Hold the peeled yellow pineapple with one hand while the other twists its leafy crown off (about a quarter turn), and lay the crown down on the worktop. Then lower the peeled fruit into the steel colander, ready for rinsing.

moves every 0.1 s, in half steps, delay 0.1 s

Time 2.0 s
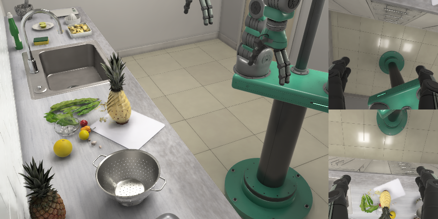C536 R534609562500600500552500415126t500425646i512574647m488574647e587534595 L586628482500600500448500585126t500575645i512426647m488426647e639550514

hold
R497502501497506498500t500505500i500495500m500495500 L493504503499500502500
R492506502492516497500 L483508508498502506500
R481514504485534493500 L467514519496504514500
R470520507476554490500t500503501i500498501m500498501 L450522527491506522500
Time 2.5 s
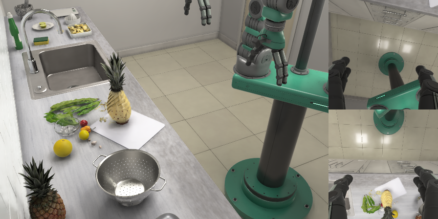C536 R533610563501600496546496411122t500430646i512569647m488569647e586534596 L583629483497600499449499586126t500575645i512426647m488426647e639550515

R461526509470568484500t500514504i500489503m500489503 L434528534489508529500
R457528508468574480500t500503501i500497501m500497501 L428528535488510530500
R457530508469574474500t500512503i500490502m500490502 L427532537489510533500
R459532509470574469500t500494497i500505498m500505498 L425530536488510535500
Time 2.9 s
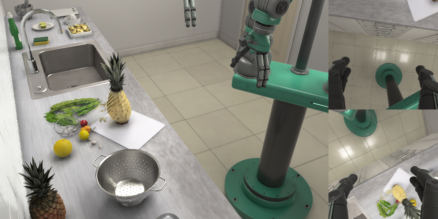C536 R526614563506597477505477403108t500438648i512563649m488563649e578537606 L572634489482598494453497588126t500575645i512426647m488426647e639551521

R459532509473572464500t500503500i500499500m500499500e449530551 L426532539489508533500
R459532509473570460500t500492497i500506498m500506498e446532549 L424532537489508533500
R457530508474566455500e442538551 L426534539489510533500
R457530508474564451500 L424532537488510535500
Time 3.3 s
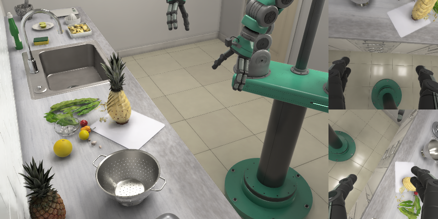C536 R517621565512588453449465421109t500437647i512564648m488564648e567543617 L556641497460591488460495592126t500575645i512426647m488426647e638554528

R456530510476562447500i500502499m500502499 L427534537489510533500
R456532510476558445500 L425532536489510533500
R457532508476554440500 L425534536489508533500
R458532507478552437500 L425536536489508533500
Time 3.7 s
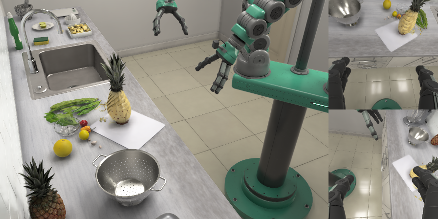C536 R507628566518569430408485462118t500432646i512567647m488567647e553553628 L538648505438577484469494595126t500575645i512426647m488426647e634561531

R458532507480548433500 L424534535489508533500
R458534507480542431500 L422536534490510531500
R458532507479538428500 L422534534488510530500
R458534507481534424500 L421534531490508531500
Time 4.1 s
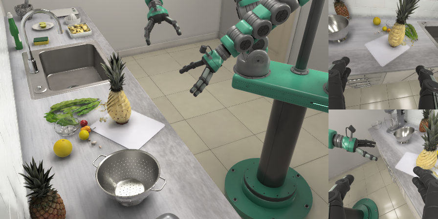C536 R499634567521548415405530493118t500432646i512567647m488567647e539566638 L522655512422561484476495597126t500575645i512426647m488426647e625570533

R460532508482528423500 L421534528491508530500e439568504
R458534507482524420500 L420534525490508527500e436570507
R458534507480520419500 L419536524491508525500
R459532505483516418500 L417532519492506524500
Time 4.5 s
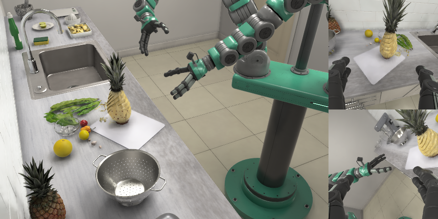C536 R490640568523523406435576503118t500432646i512567647m488567647e524583645 L505662518412545485482499598126t500575645i512426647m488426647e612584534

R459534505483510418500 L418534510494504517500
R462532504482504420500 L419534501495502511500
R464530505484500428500 L426528494
R470526502488498440500 L437522491
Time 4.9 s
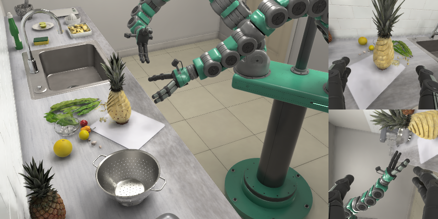C536 R482646569524497403487599494118t500432646i512567647m488567647e511602649 L488668519407535486485500599126t500575645i512426647m488426647e599598534

R478518501492498457500 L456516491
R486512500493498470500 L473512495
R493504500495498485500 L483502497
hold
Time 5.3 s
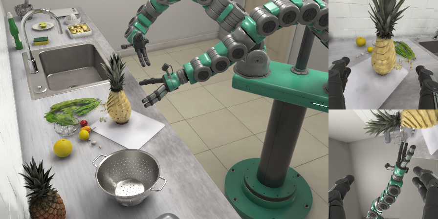C536 R478649570523485404516598488118t500432646i512567647m488567647e504615649 L480671518407535485485500599126t500575645i512426647m488426647e592605534

R500500500500500500500
hold
Lt500499500i500501500m500501500
L494504498t500497500
L482508498t500490504i500508503m500508503
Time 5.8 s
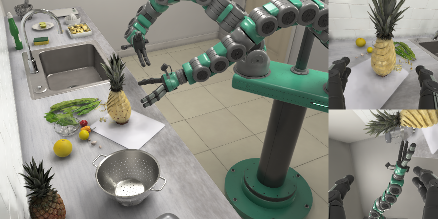C536 R478649570523484404517598488118t500432646i512567647m488567647e504615649 L479671518407534485485500599126t500575645i512426647m488426647e591605534

L461516494t500498500i500503500m500503500
L439524492t500492502i500507502m500507502
L430526491t500481503i500515503m500515503
L432524492t500500499i500500499m500500499
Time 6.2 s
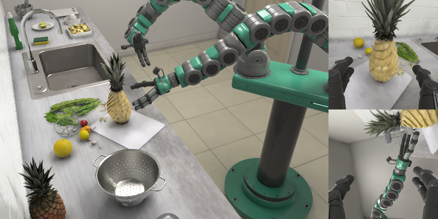C536 R478649570523484404517598488118t500432646i512567647m488567647e504615649 L470675517407535485485500599117t500567647i512433648m488433648e586611534

L445518494t500491501i500508501m500508501
L463514495t500512496i500491497m500491497
L481506497
Lt500510497
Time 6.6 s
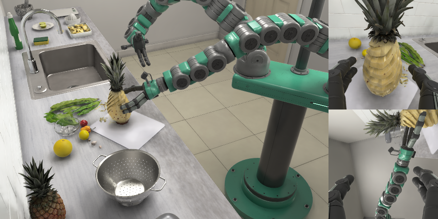C536 R478649570523484404517598488118t500432646i512567647m488567647e504615649 L460679516407535485485501599110t500563648i512436648m488436648e579622534

hold
L500500500
Lt500499500
L494502498t500490500i500506500m500506500
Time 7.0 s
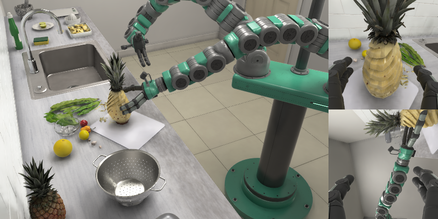C536 R478649570523484404517598488118t500432646i512567647m488567647e504615649 L459678516407534485485500599123t500570645i512431647m488431647e578622534

L483506497t500487500i500511500m500511500
L479510496i500511500m500511500
L481512497t500493500i500511500m500511500
L487508499t500496500i500511500m500511500
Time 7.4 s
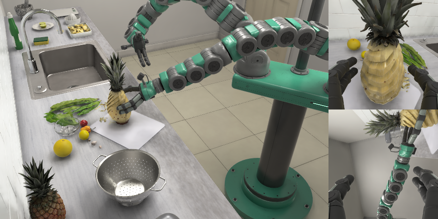C536 R478649570523484404517598488118t500432646i512567647m488567647e504615649 L456680515407535485485501599099t500558646i512441647m488441647e576625534

L489500498t500496500i500511500m500511500
Lt500495500i500511500m500511500
Lt500493500i500511500m500498500
Lt500492500i500511500
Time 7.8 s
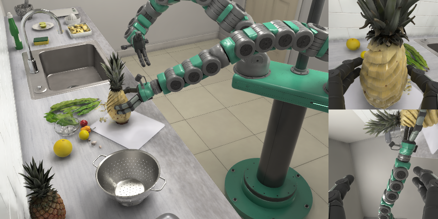C536 R478649570523484404517598488118t500432646i512567647m488567647e504615649 L454680515407534485484500599084t500553646i512454647m488450647e575628534

Lt500496501i500504500m500506500
Lt500483500i500515499m500518500
Lt500470496i500526496m500528497
Lt500466495i500528495m500528497
Lt500464493i500530494m500531496
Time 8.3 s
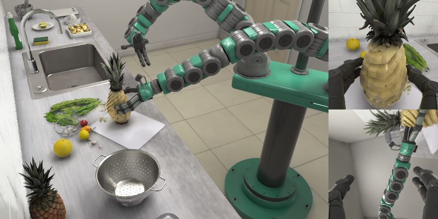C536 R478649570523484404517598488118t500432646i512567647m488567647e504615649 L455680515407534485485500599081t500551646i512455647m488450647e575628534

Lt500464493i500530494m500531496
Li500530494
hold
L500500500502500501500
L500490500
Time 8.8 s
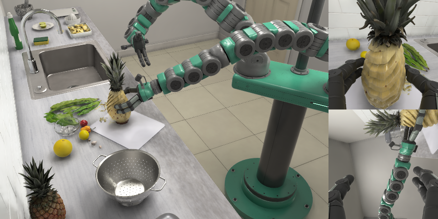C536 R478649570523484404517598488118t500432646i512567647m488567647e504615649 L454680515407534485485501599073t500547645i512459647m488454647e575628534

L500476500
L503456499494504506500
L507436497483510513500
L512438496472518518500
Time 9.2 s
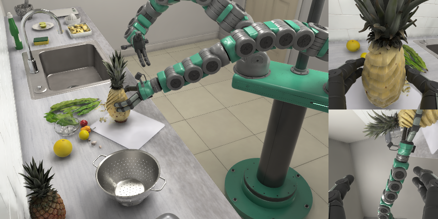C536 R477649570523484404517598488118t500432646i512567647m488567647e504615649 L455677515407533486485501599073t500547645i512459647m488454647e576626533

L515446495466522521500
L517462492463524522500
L516462493460524522500
L514464490462524523500
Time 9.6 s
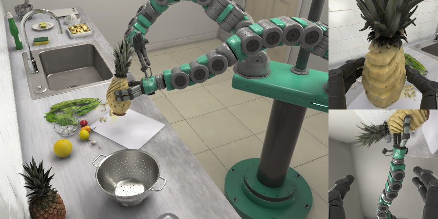C536 R477649570523484404517598488118t500432646i512567647m488567647e504615649 L457666514402518493497523597073t500547645i512459647m488454647e580622528

L514468492462524523500
L516470489462524523500
L515470491461526525500
L514472490461526525500
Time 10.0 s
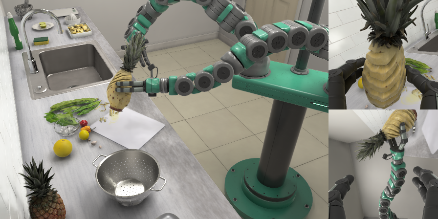C536 R477649570523484404517598488118t500432646i512567647m488567647e504615649 L460659513400501507507549587073t500547645i512460647m488455647e583625519

L515472488461524525500
L514470492461524525500
L515470488462524523500i500526494m500526495
L515468488461524525500e505532432
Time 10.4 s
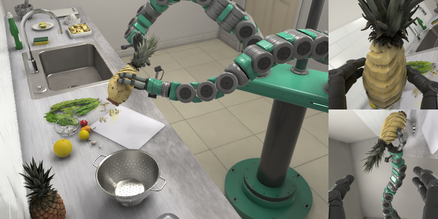C536 R477649570523484404517598488118t500432646i512567647m488567647e504615649 L463654512404489526510572568073t500549645i512461647m488456647e584631506

L512468489461524525500
L512470489462524523500i500524495m500524496
L513468487462522523500
L514470490465520523500
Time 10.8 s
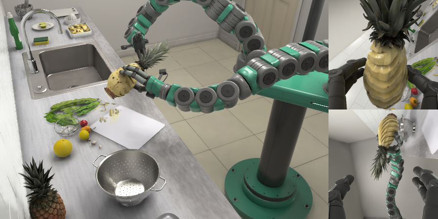C536 R478649570523484404517598488118t500432646i512567647m488567647e504615649 L466648510412484545507589544073t500550645i512462646m488457646e585638492

L508478491472516518500
L507482493480512513500
L505488496486508510500
L501490498493504507500
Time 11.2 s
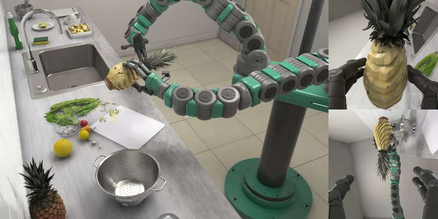C536 R478649570523484404517598488118t500432646i512567647m488567647e504615649 L468644509421485559500597524073t500550645i512462646m488457646e585646485

hold
hold
hold
R503498488
